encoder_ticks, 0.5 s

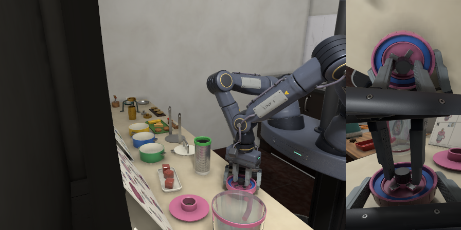R joints -5 82 1 113 142 77 -25, 453 88 44, 62 77 -14, 78 -63 0, 103. L joints 2 52 21 102 -54 47 -95, 456 92 60, 0 0 -100, 49 -87 0, 34. Torso joints 513. Base. Camera 937 769 572, -30 -90 -31, -94 33 -3
1986,2979,2064,3334,3660,2927,1768,103,2068,2639,2286,3210,1438,2584,972,34,513,0,0,2048

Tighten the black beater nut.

1986,2979,2064,3334,3661,2927,1767,95,2014,2625,2211,3208,1510,2547,1309,0,512,0,0,2048
